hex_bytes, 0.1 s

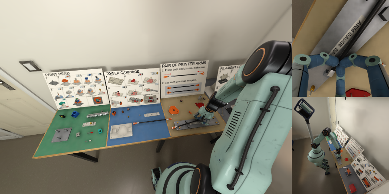R 411 684 346, 0 100 1, -29 -1 96, 1, tips 0 -12 130, 5 4 131, -5 4 131. Base. Head -8 50. Camera 696, 0 77 64, 100 0 0

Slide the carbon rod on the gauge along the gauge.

79A7DC7397D97E4835E55800800800800800800800800800800800800800800
